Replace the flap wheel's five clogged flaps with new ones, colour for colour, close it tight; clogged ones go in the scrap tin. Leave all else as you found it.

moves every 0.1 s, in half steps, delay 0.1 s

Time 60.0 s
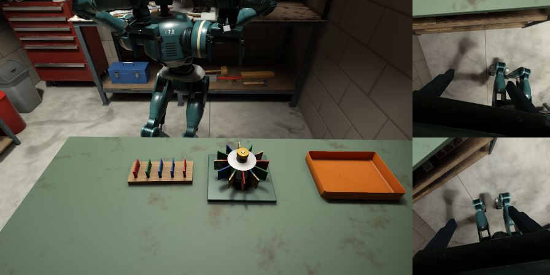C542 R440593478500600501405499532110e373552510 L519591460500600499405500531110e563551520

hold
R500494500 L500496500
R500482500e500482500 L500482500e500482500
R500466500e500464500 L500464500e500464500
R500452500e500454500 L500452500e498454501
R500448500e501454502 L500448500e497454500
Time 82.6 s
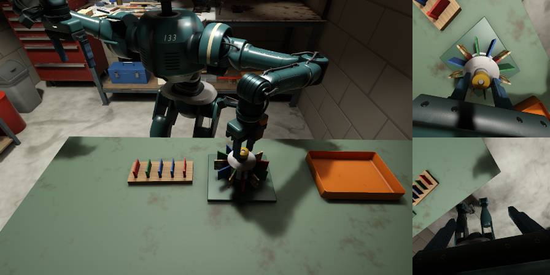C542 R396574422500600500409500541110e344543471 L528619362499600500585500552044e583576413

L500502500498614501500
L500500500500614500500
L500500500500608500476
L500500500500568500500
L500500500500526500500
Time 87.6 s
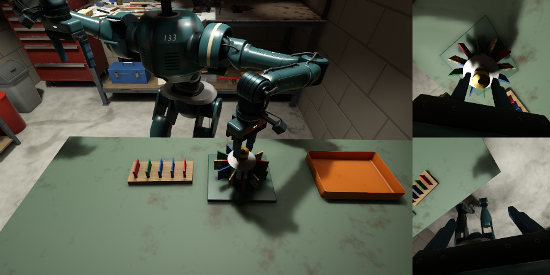C542 R396574422500600500409500541110e344543471 L528618362499600500416499445044e583577412

L500500500500616500500
L500502500500616500500
L500502500500614500500
L500500500498614501500
L500500500498616501500
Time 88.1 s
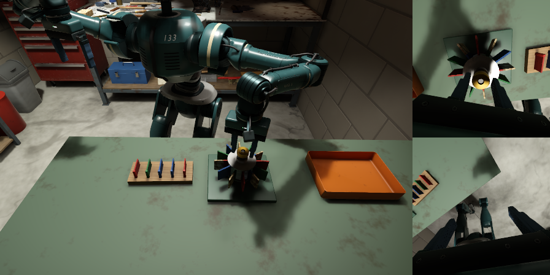C542 R396574422500600500409500541110e344543471 L528618362499600500411499546044e582577412

L500500500500616500500
L500500500500614500500
L500500500500614500500
L500500500498614501500
L500500500498616501500
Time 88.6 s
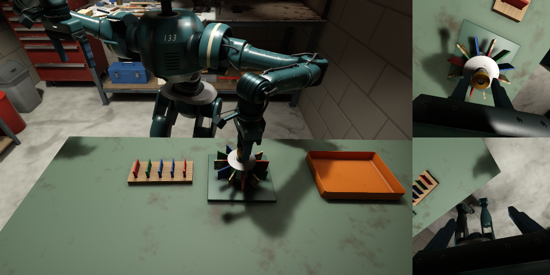C542 R396574422500600500409500541110e344543471 L528618362499600500496500600044e583577412

L500500500500616500500
L500502500500614500500
L500502500500614500500
L500500500498616501500
L500500500498616501500
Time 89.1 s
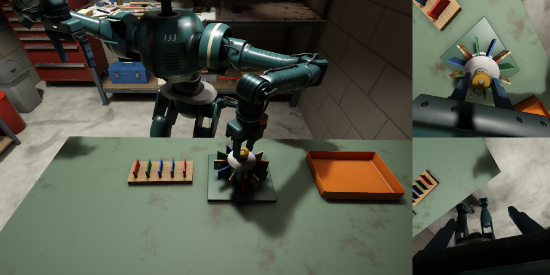C542 R396574422500600500409500541110e344543471 L528619362499600500585500552044e583577412

L500500500498614501500
L500500500500614500500
L500500500500608500476
L500500500500568500500
L500500500500526500500
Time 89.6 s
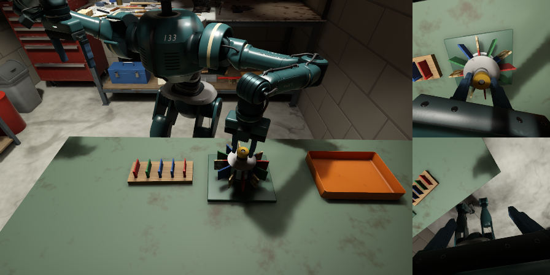C542 R396574422500600500409500541110e344543471 L528619362499600500590501456035e583577412

hold
L500500500500492500500
L500500500500452500500
L500500500500410500500
L500500500500390500500
